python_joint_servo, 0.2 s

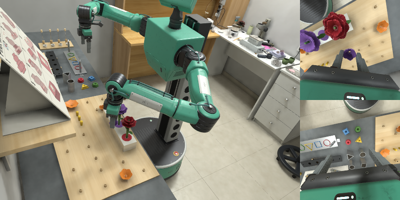R joints 95 57 -79 118 -80 102 -117, 496 -264 267, 0 0 -100, 2 100 0, 110. L joints 84 60 -76 105 89 -99 9, 566 347 203, 0 0 -100, 58 82 0, 38. Torso joints 612. Base. Camera 880 1002 922, -47 -63 -62, -86 50 15
right.servo_j([1.665, 0.993, -1.387, 2.051, -1.404, 1.774, -2.045])
right.gripper.move(0.110)
left.servo_j([1.471, 1.050, -1.333, 1.828, 1.556, -1.725, 0.153])
left.gripper.move(0.038)
torso.move(0.612)
base.move(0.000, 0.000, 0.000)

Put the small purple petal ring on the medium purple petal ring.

left.servo_j([1.499, 1.004, -1.304, 1.933, 1.610, -1.780, 0.301])
left.gripper.move(0.037)
